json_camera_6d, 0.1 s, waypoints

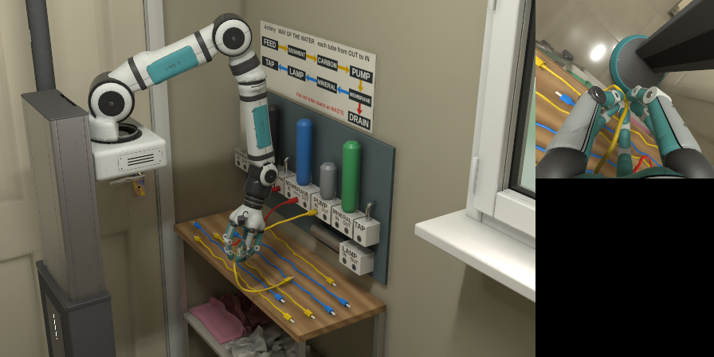R -90 222 2148, -31 95 10, -39 -22 89, 17, tips 0 -16 147, 16 -5 147, 10 13 146, -10 14 147, -16 -5 147. Base. Camera 1956, -1 -93 -38
{"arm": {"position": [-0.090, 0.222, 2.148], "rotation": [-0.867, -0.235, -0.440, -0.392, -0.222, 0.893], "gripper": 0.017, "thumb": [0.000, -0.016, 0.147], "index": [0.016, -0.005, 0.147], "middle": [0.010, 0.013, 0.146], "ring": [-0.010, 0.014, 0.147], "little": [-0.016, -0.005, 0.147]}, "base": [0.000, 0.000, 0.000]}

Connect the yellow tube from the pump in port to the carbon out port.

{"arm": {"position": [-0.090, 0.218, 2.146], "rotation": [-0.869, -0.230, -0.438, -0.391, -0.220, 0.893], "gripper": 0.012, "thumb": [0.000, -0.014, 0.147], "index": [0.013, -0.004, 0.146], "middle": [0.009, 0.012, 0.145], "ring": [-0.009, 0.012, 0.146], "little": [-0.014, -0.004, 0.147]}, "base": [0.000, 0.000, 0.001]}
